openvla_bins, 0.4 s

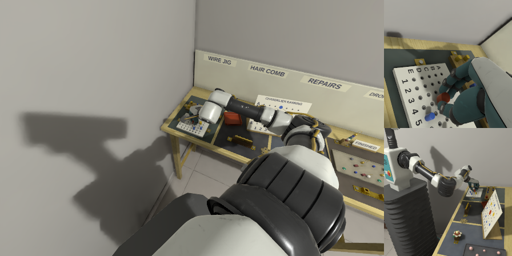R 11 -36 742, -7 53 85, -30 -82 48, 10, tips 15 34 124, 24 59 125, 6 59 125, -10 43 56, -22 42 51. Base. Head -40 49. Camera 1436, 2 -64 -77

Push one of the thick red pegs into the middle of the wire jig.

128 132 131 128 128 128 0 128 133 125 128 126 127 128 125 126 128 128 128 128 128 128 128 128 128 128 128
